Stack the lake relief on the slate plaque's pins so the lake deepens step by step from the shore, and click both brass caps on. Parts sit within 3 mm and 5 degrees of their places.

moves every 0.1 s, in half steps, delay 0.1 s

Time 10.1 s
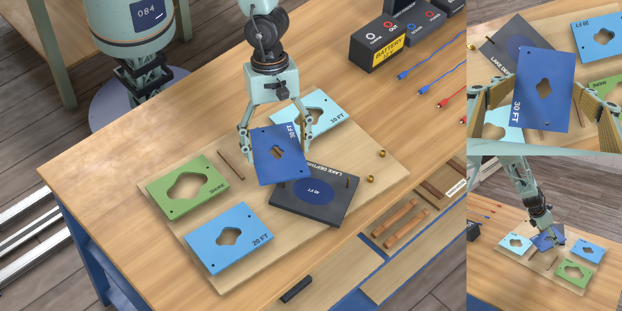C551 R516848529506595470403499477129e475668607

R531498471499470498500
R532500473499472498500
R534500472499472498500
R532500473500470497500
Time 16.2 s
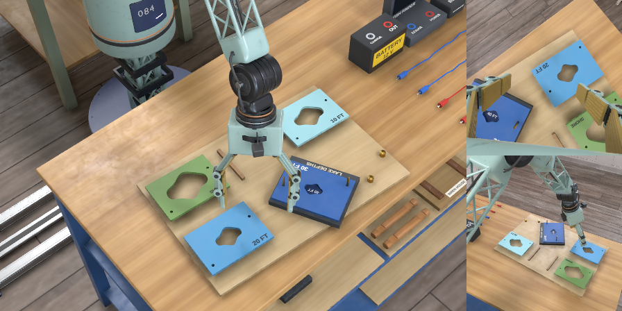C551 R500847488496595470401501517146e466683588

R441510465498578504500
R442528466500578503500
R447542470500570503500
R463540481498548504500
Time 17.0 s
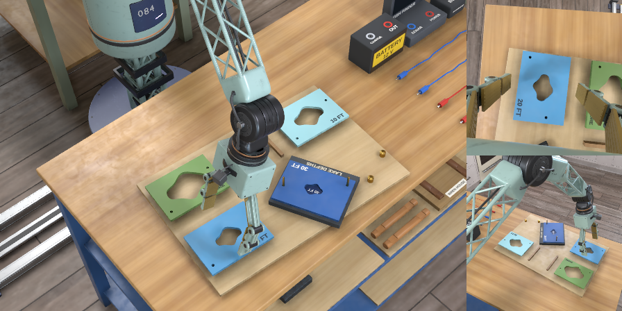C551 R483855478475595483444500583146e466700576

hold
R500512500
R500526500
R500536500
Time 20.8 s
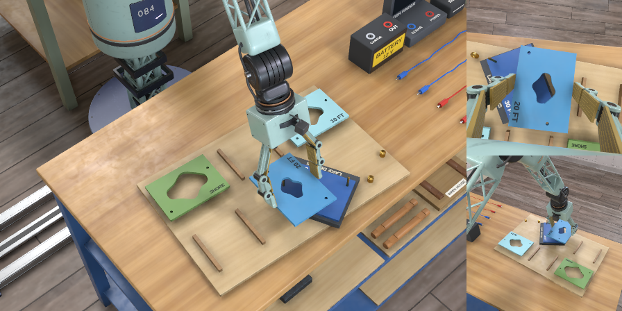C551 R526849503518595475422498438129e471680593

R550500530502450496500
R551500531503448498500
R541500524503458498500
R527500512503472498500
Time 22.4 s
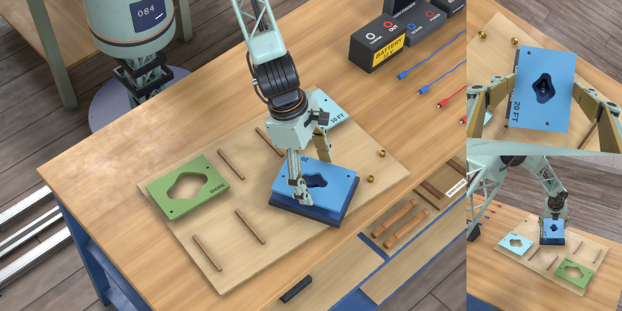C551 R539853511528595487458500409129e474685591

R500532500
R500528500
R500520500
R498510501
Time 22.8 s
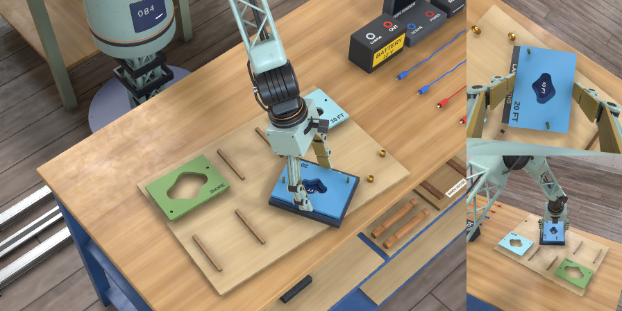C551 R539860510528595487458500409129e476689588

R498504501
hold
hold
R500502500500500500516
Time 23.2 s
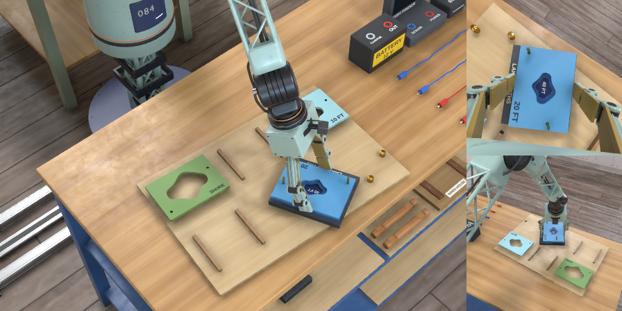C551 R539860511528595487458500409129e476690588

hold
hold
hold
R500492500
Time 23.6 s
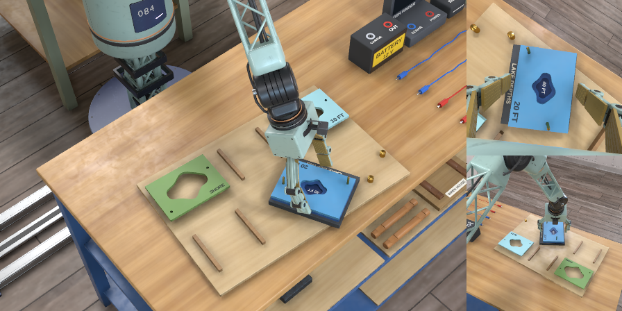C551 R539860511528595487458500409146e476690588

R500478500
R499460506500506500500
R500446513500516500500
R501450524500526500500
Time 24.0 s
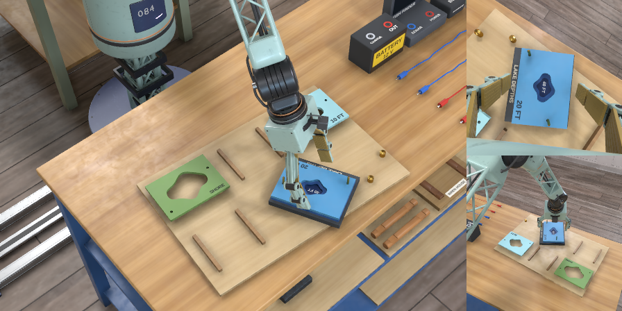C551 R538855511528595486455500411146e475687590

R501472537501536502500
R500496546501542502500
R501502547501540502500
R501500547500534503500
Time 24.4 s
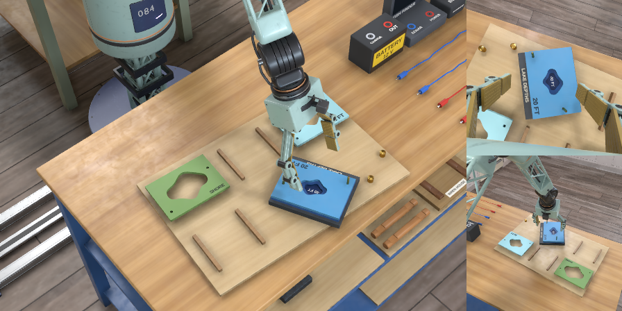C551 R539850519524595479433501426146e477678598

R501500547501530502500
R501500547501528502500
R500498546501526502500
R502500549501524502500
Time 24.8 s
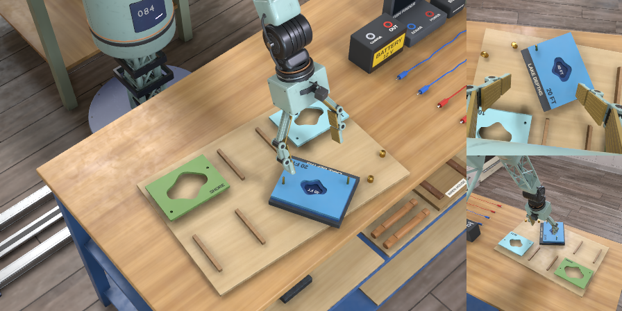C551 R539849529518595474418500443146e481674605

R501502547501524502500
R501500547501524502500
R498500547501524502500
R500500546501524502500
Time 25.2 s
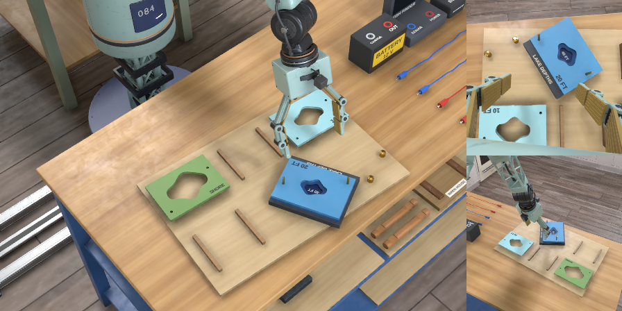C551 R539849539513595472409500458146e485671612

R500502546501528502500
R501502547501532502500
R499500548501540502500
R499502548501548502500
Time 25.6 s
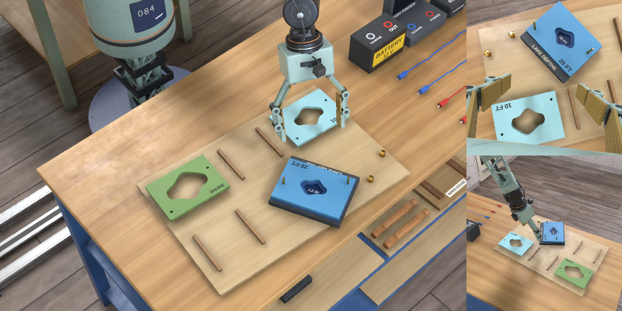C551 R539849549507595469402500479146e490668618

R499502548501556502500
R500500550501566502500
R500500550501574502500
R499502551501578502500
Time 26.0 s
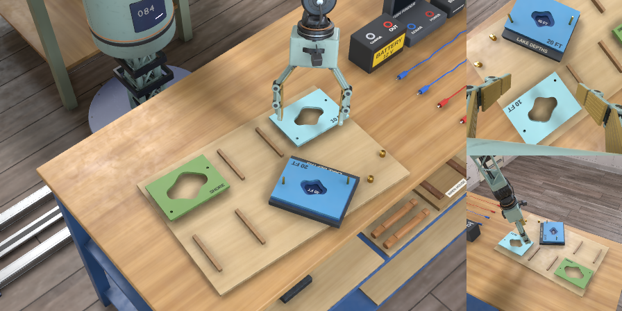C551 R539849559494595469403501523146e497668625

R498506554501578502500
R500516550501574502500
R500528546503568500500
R500528530503546500500
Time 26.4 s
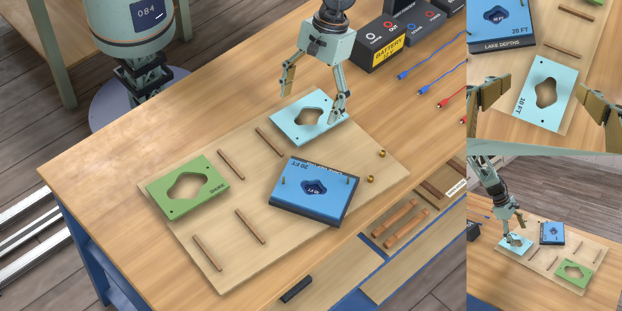C551 R539851570478595477430501572146e505672630

R499522518503524500500
R500512507501510502500
hold
hold
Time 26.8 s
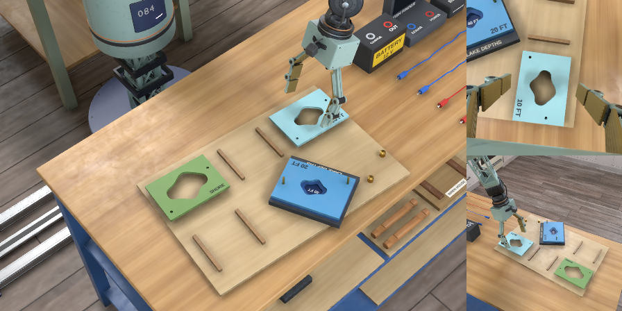C551 R539855574474595482444500583146e508677629

R500502500
R500512500
R500522500502500499500
R502532499
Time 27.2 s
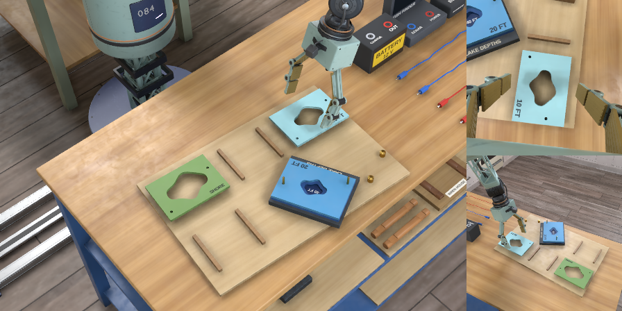C551 R539857574474595483444500583146e509678628

R502534499
R500526500
R500516500
R500508500499498498500
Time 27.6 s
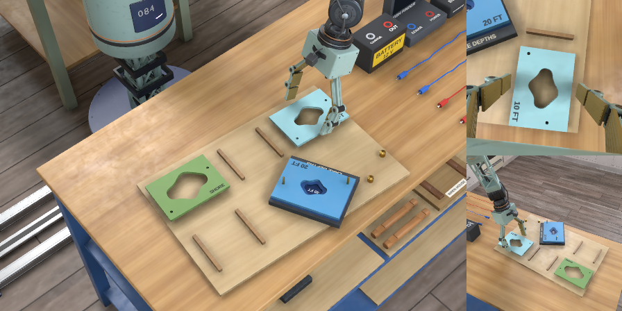C551 R539863574474595483444499583146e511682626

hold
hold
hold
R500500500500500500475
hold
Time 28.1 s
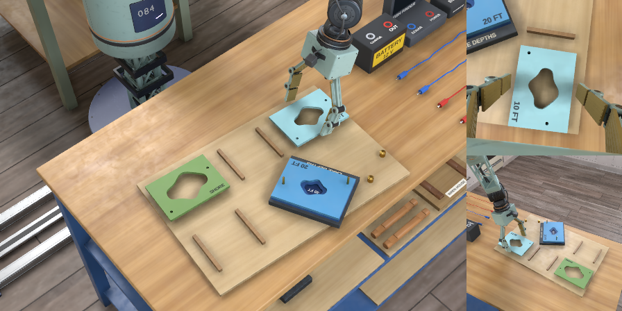C551 R539864574475595483443500582146e511682626

hold
hold
hold
hold
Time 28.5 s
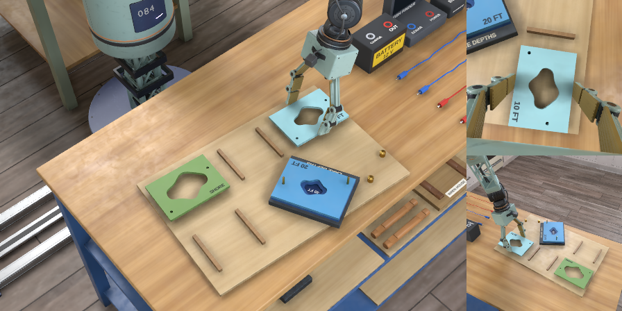C551 R539864574475595483443500582129e511682626

R500498500
R500486500
R500468500
R499444496500494500500
R500428487500484500500
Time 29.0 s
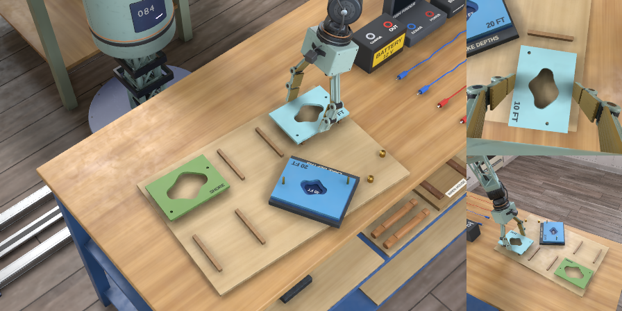C551 R539859574475595482443500582129e510680627

R499440473501464502500
R501464459501444502500
R500490450500434500500
R500496447499430498500
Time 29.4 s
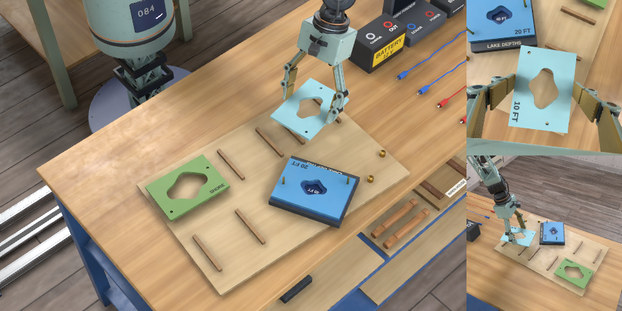C551 R539849567481595476420499560129e503671629

R500500447499428498500
R502500446499428498500
R501498449499434498500
R501498452499438498500
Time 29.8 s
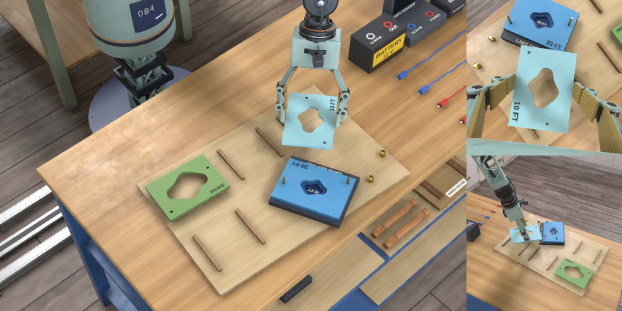C551 R539849556496595470401499511129e497669625

R500498454499448498500
R499498453499456498500
R501500452499462498500
R501500452499468498500
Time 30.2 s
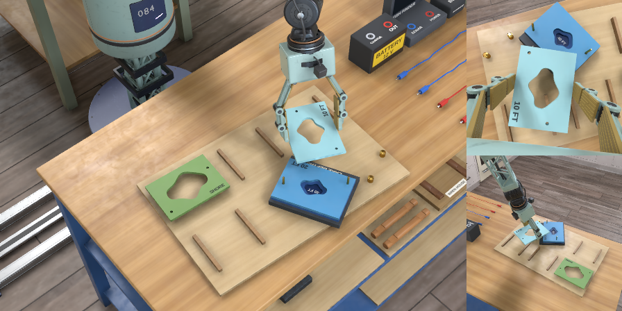C551 R539849546508595471404500474129e490668618

R500498450499472498500
R499498453500474500500
R499500453500474500500
R500500454499474498500
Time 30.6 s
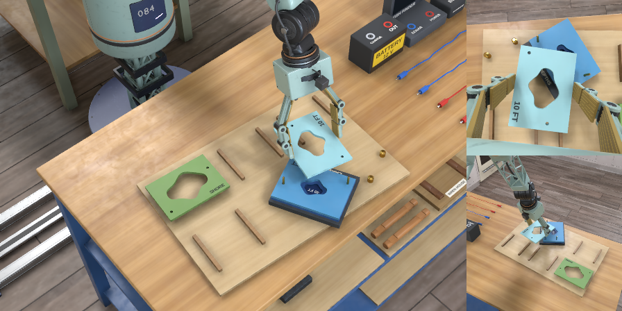C551 R539849536513596474411500454129e485671611

R499498453498474497500
R498500451499472498500
R500500450498470501500
R499500453499468498500
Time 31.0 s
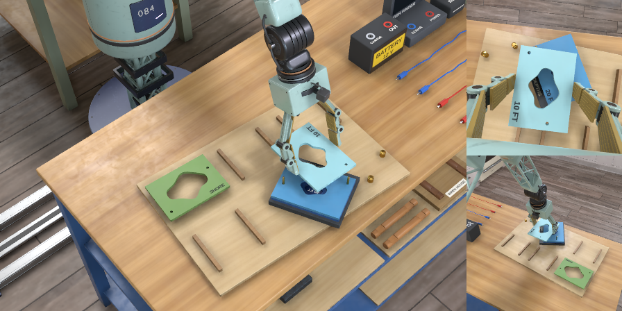C551 R539849526519596477422500437129e481674605

R499498456499468498500
R499498456499464498500
R502500456499458498500
R500500460499458498500
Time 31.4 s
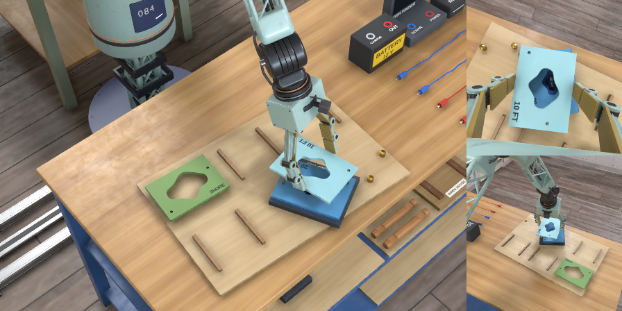C551 R539849516524596483441500419129e477679597

R501500472498470497500
R499500483498482497500
hold
hold
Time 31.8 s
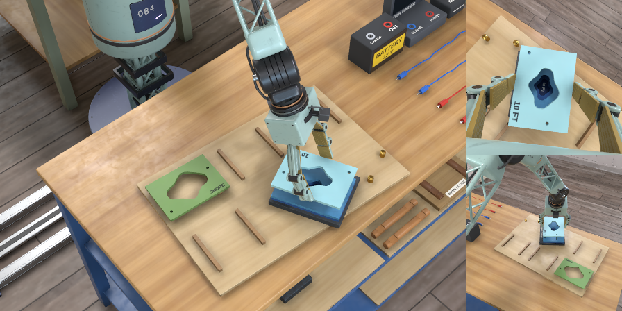C551 R539849510528595488459500409129e473683592

R501504502
R501508502500500503500
R500512500
R500512500
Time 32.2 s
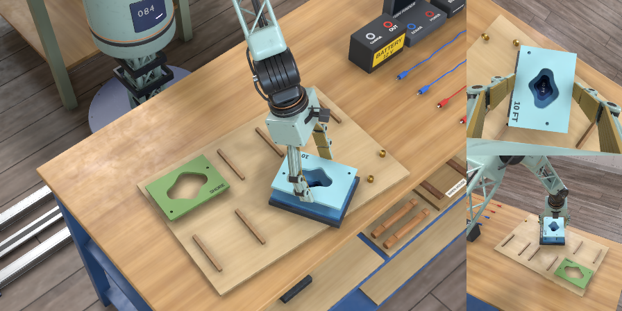C551 R539850511528595487459500409129e474684592

R500514500
R500516500
R500516500
R500520500
